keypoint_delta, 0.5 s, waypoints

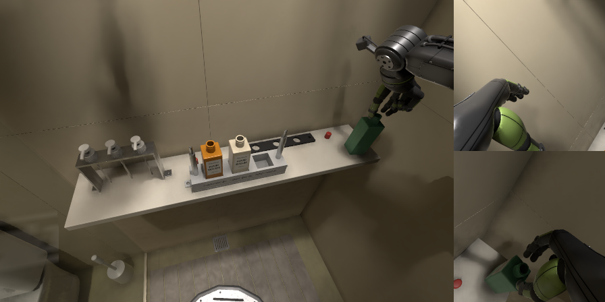R 442 366 469, 0 100 0, 95 0 31, 38, tips 14 20 124, 24 73 125, 7 74 125, -10 40 66, -21 39 60. L -109 -122 325, 5 97 24, -20 25 -95, 96, tips 15 12 123, 21 -106 124, 4 -106 125, -13 -107 122, -28 -104 102. Base. Head 2 49. Camera 531, 0 75 66, 100 0 0

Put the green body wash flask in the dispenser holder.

R501519500521500507477500493t501507500i500489500m500486500l500500500 L501500500498500501499500500t500500500i500500500m500500500 B500500500
